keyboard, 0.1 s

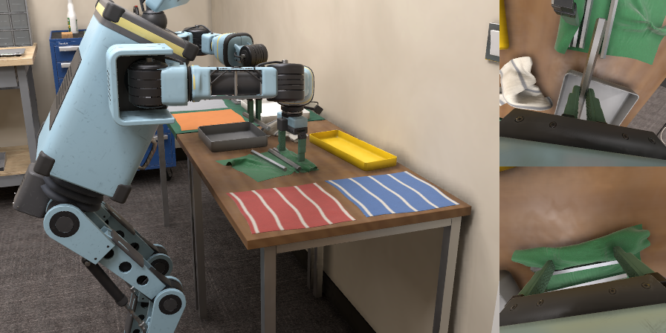R 123 573 1727, -1 100 -1, 43 0 -90, 110. L 10 498 1869, 1 100 0, -92 1 -40, 14. Base. Camera 1381, 0 34 94, 100 1 0

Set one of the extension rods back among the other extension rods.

R> a1 f1 L> x5
